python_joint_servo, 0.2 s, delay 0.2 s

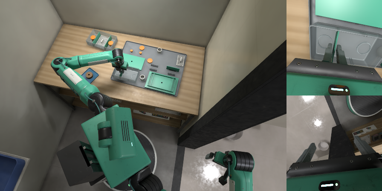R joints 139 66 -115 120 -64 99 -161, 434 -334 1093, 0 0 -100, -53 85 0, 110. L joints 109 109 -115 128 -99 89 62, 318 526 845, 0 0 -100, 67 -74 0, 13. Torso joints 550. Base. Camera 111 -166 2014, 19 34 -92, 85 -52 -1
right.servo_j([2.422, 1.160, -2.008, 2.101, -1.115, 1.720, -2.803])
right.gripper.move(0.110)
left.servo_j([1.909, 1.911, -2.004, 2.234, -1.729, 1.550, 1.080])
left.gripper.move(0.013)
torso.move(0.550)
base.move(0.000, 0.000, 0.000)

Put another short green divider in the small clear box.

left.servo_j([1.936, 1.756, -1.922, 2.198, -1.621, 1.614, 0.989])
left.gripper.move(0.020)
